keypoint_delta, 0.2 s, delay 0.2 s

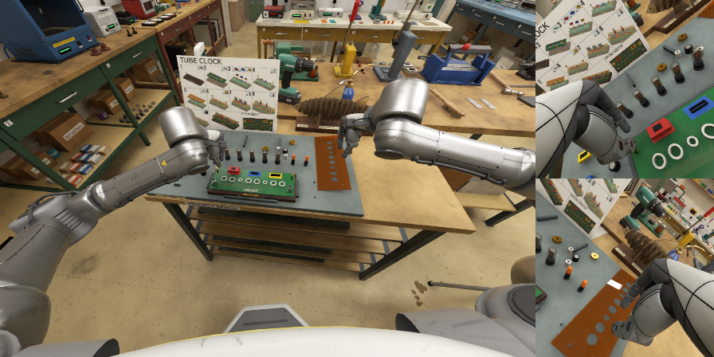R 233 394 450, -1 100 -1, -6 0 100, 13, tips 15 30 135, 16 71 135, 7 47 81, -11 43 72. L -164 456 463, 0 100 0, -12 0 -99, 3, tips 16 -36 134, 17 -64 135, 7 -47 77, -11 -44 68. Base. Head -4 50. Camera 554, 0 77 64, 100 0 0

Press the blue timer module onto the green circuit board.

R499500500500500500500500500t500499500i500501500m500500500r500500500 L403506508499500486502500516t498510500i499489501m500500504r500501503 B500500500
